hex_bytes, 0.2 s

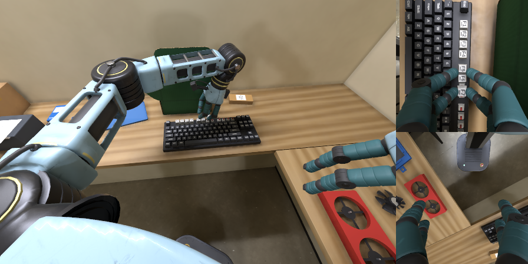R 234 220 69, 0 100 0, -91 0 42, 112, tips 19 -66 131, 19 66 131, -19 66 131, -19 -66 131. L 26 413 434, -31 95 -4, -12 0 99, 11, tips 19 14 131, 19 -13 131, -19 -13 131, -19 14 131. Base. Camera 1475, 0 77 64, 100 0 0

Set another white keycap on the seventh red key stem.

8008008008008008000008008008008008008008008008008008008008017FC802800800800E6D800800800800800800800800800800800800800800800
